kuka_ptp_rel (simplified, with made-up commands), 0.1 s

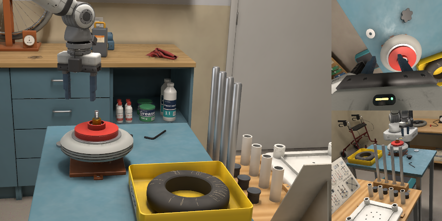R joints -34 24 97 0 59 144, 504 304 185, 0 0 -100, 94 -34 0, 62. Torso joints 489. Base. Camera 511 -932 534, 18 94 -30, 98 -18 4

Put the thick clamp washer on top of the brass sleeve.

PTP_REL {A1 -2.25, A2 1.42, A3 0.60, A4 -0.01, A5 -2.03, A6 2.25}
